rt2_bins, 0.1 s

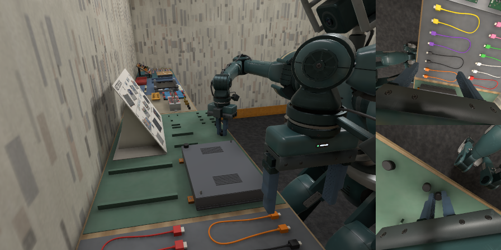R 314 -279 15, 0 1 -100, -71 71 1, 17. L 366 315 159, 0 -1 -100, 100 -1 0, 90. Base. Camera 570 576 407, -12 -92 -37, -99 15 -5

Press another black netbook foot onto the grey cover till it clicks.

0 128 130 136 127 127 124 255 128 128 128 128 128 128 46 128 128 128
